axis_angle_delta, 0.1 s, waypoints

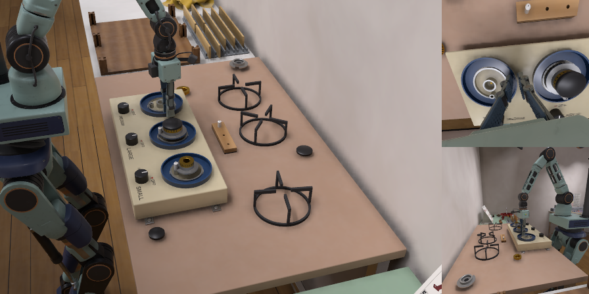R 402 30 86, 0 0 -100, 19 -98 0, 16. Base. Camera 181 -1383 966, 22 78 -59, 96 -26 0

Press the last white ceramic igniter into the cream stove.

position: 0.0 0.0 0.0; rotation: 0.57 -0.82 -0.08 0.5
base: 0.0 0.0 0.0
